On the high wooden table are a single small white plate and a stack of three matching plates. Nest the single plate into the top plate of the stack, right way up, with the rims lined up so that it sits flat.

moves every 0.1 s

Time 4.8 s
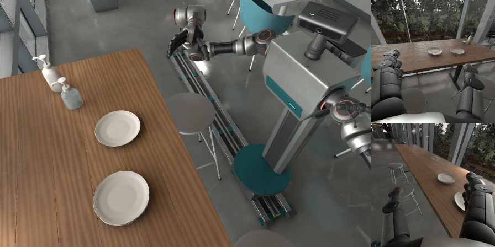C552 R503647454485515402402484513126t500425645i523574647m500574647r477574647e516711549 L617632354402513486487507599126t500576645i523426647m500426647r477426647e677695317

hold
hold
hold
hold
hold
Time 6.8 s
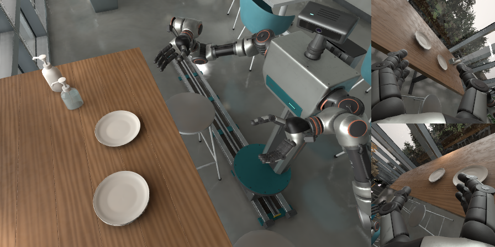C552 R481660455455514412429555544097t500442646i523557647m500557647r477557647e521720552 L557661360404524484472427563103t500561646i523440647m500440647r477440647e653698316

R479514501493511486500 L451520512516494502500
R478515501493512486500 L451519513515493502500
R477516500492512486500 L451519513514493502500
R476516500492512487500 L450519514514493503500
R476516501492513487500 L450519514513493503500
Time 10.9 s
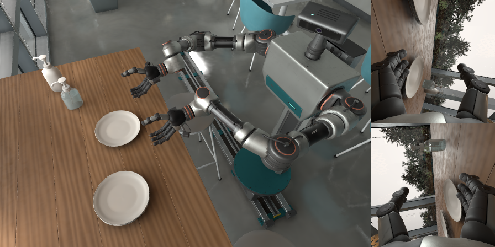C552 R436693459410518460517598508105t500438645i523560646m500560646r477560646e517701559 L466693393411519459483402492105t500562645i523440647m500440647r477439647e579677359

Re498465510
Re499470507
hold
R500501500
R500501500
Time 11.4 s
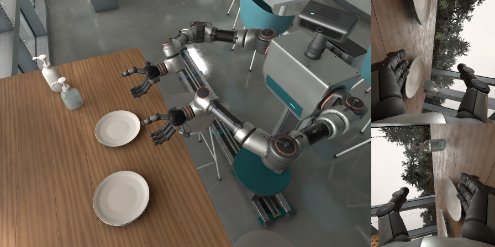C552 R436693459410519460517598508105t500438645i523560646m500560646r477560646e516690561 L466693393411519459483402492105t500562645i523440647m500440647r477439647e579677359

hold
hold
R491504496500499500500 L493504498500499500500e497496506
R481509491499498501500e496501490 L484509497499498501500e494493513
R472513488499497502500 L477512495499497502500e488492521
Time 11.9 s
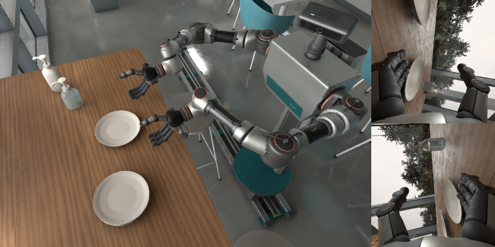C552 R432695457411518458516598508105t500438645i523560646m500560646r477560646e515691559 L463694392411518458484402492105t500562645i523440647m500440647r477439647e577676362

R467513485499496502500 L473514493499497502500e488492524
R466514484499495502500 L472513491499496502500e487496528
R467511483498495503500 L473511490499496502500e487499530
R467509482498496503500 L474509490498496502500e488503531
R468508482499496502500 L475507490499497502500e489505530
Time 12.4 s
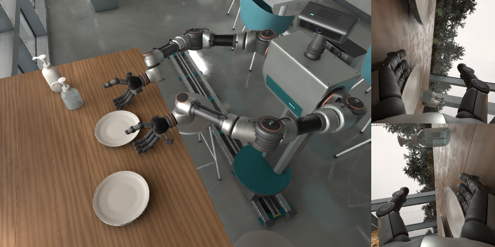C552 R414701448414513451512599506105t500438645i523560646m500560646r477560646e512692546 L448700387414513451489401494105t500562645i523440647m500440647r477439647e571674377

R474505485499497502500 L481506491499497502500e491503528
R482502489499498502500 L486503493e493502523
R492501489 L489501500e493501522
R500500488 L490501506e494502523
R504501489 L492501509500500500500e496503521
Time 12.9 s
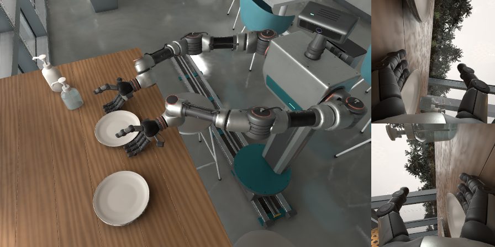C552 R406702441415511448509599505105t500438645i523560646m500560646r477560646e510691535 L439702386415511448491401494105t500562645i523440647m500440647r477439647e567676391

R504501492 L495501508e497501516
R503500495 L498501505
L499500503
hold
hold
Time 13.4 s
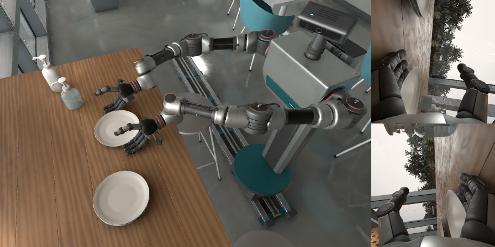C552 R407702439415511448509599506105t500438645i523560646m500560646r477562646e510692534 L438702388415511448491401495105t500562645i523440647m500440647r477439647e566676395

R502495499499500501500r500499501 L501495502500499502500
R503490499498500502500 L502490502499499504500
R504483500498500502500r500498501 L502484502499500503500e501487502
R505478499 L503479501e502480502
R506471496499501500500r500496501 L504472497500501500500r500504501e504476495
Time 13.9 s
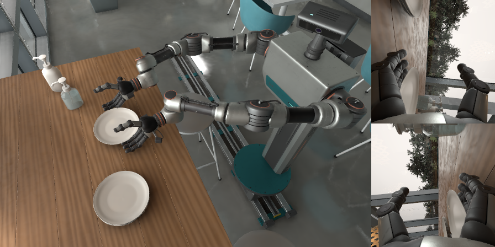C552 R408697439415507448506600505105t500438645i523560646m500560646r477563646e510691535 L439696388415507448494400497105t500562645i523440647m500439647r477436646e567671395

R508468491499502499500 L504468491501502500500e505476487
R509470480499503500500r500495500 L503470479501502501500r500505501e508479481
R510475470499503500500 L503476468501503501500
R509484463499504500500 L501486461501504500500r500505501
R509492459499504499500r500497501 L499494457501504500500
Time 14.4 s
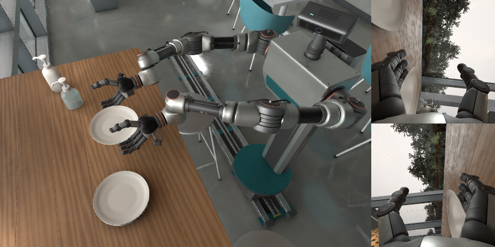C552 R412683428412507452506600504105t500438645i523560646m500560646r477561646e509685525 L440683375412507453494400497105t500562645i523440647m500440647r477438646e571661384

R508501458500504499500r500497501e502489458 L498501457500504500500r500504501
R506504459499504500500e505473455 L498504458500504500500
R505504461499504500500e510473455 L499505461501503501500r500504501
R504503465e511482456 L499506464501502501500
R503503471e510490462 L499504471
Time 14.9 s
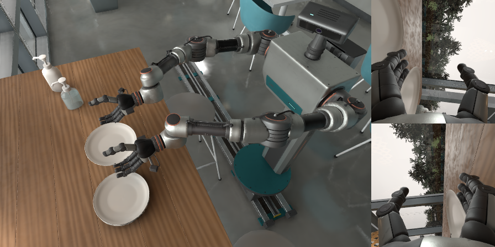C552 R414686407410507458506600504105t500438645i523560646m500560646r477561647e512676502 L439685353409507459494400497105t500562645i523440647m500440647r477439647e574665373

R502502478499501499500 L499504479r500504500
R501501488 L499501490500500500500
L500499498r500503500
hold
hold
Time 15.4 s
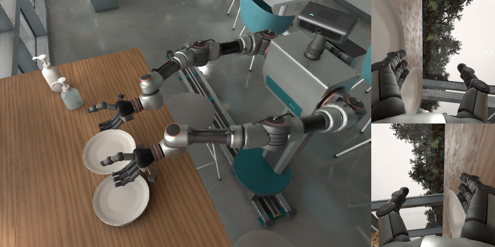C552 R414687401409507458507600503105t500438645i523560646m500560646r477560647e515676494 L438686347409507459493400498105t500562645i523440647m500440647r477440646e574667372

hold
hold
Lr500502501 B500501501
B501503504
B501504507
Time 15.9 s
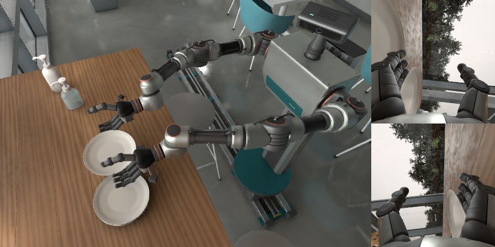C552 R414686399410507458507600503105t500438645i523560646m500560646r477560647e515676493 L439686345409507458493400498105t500562645i523440647m500440647r477439647e574667371

R502499498500500500500r500498500 B500506509
B500508510
R502498499 B501509512
Rr500498501 B501509513
B501510514
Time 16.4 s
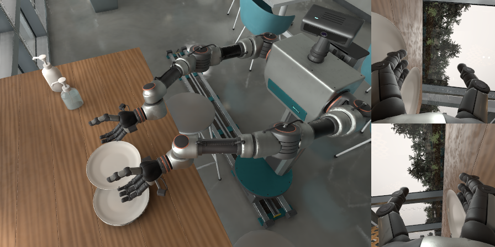C552 R420687385412507454506600504105t500438645i523560646m500560646r477562646e516676484 L447686331411507454493400497105t500562645i523440647m500440647r477439647e580667364

Rr500497501 B501510514
B501509513
B501508512
Lr500504501 B501508511
B501506509
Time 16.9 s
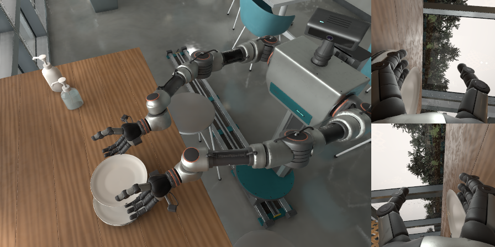C552 R426686370414507450506600504105t500438645i523560646m500560646r477561647e517676472 L455686318413507450494400497105t500562645i523440647m500440647r477439647e587667357

B501504506
Rr500496500 Lr500504500 B500503503
hold
hold
hold
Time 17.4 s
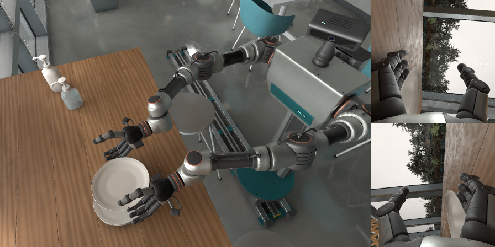C552 R427686367414507449506600504105t500438645i523560646m500560646r477560646e518676470 L457686315414507450494400497105t500562645i523440647m500440647r477440646e589667355

Lr500502501
Rr500498501
hold
hold
hold
hold
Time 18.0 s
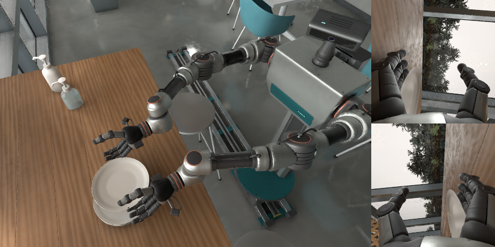C552 R427686367414507449506600504105t500438645i523560646m500560646r477561647e518676470 L457686315414507450494400497105t500562645i523440647m500440647r477439647e589667355

R500501494 L499501494r500503500
R499502488499501500500 L499503489
R499506485 L499507486
R499509486e516501474 L499510485
R499510491e513500480 L499509490
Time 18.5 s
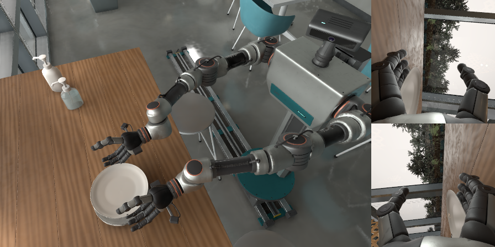C552 R426689361414507450506600504105t500438645i523560646m500560646r477561647e523676460 L456689310414507450494400497105t500562645i523440647m500440647r477439646e587671357

R500508496r500497500e508501488 L500509496
R500508501e502502495 L501507499
R500508502e502501499 L501508499r500503501
R499506502 L501506498
R499504502 L502505498
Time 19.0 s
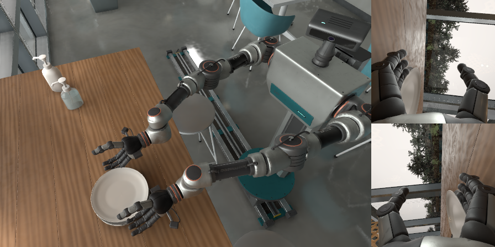C552 R426694361414507450506600503105t500438645i523560646m500560646r477560646e525677457 L456694308414507450494400497105t500562645i523440647m500440647r477439647e586675357

R499503503 L503503498
R499502504e499497501 L502502498r500501500
R498502504e500496501 L501502497
R498501503r500500501e500497502 L502502497r500499500
R497501504r500502500e499498504 L502502496
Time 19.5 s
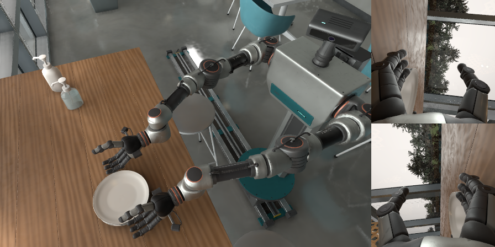C552 R425695362414507450506600503105t500438645i523560646m500560646r477559647e525676458 L457695306414507449494400496105t500562645i523440647m500439647r477441647e587675356

R498501504e498497502 L502500496r500499500
R501501500e502497497 L500500500
R503500496 L498499504
R503500496 L498500504
Lr500499499
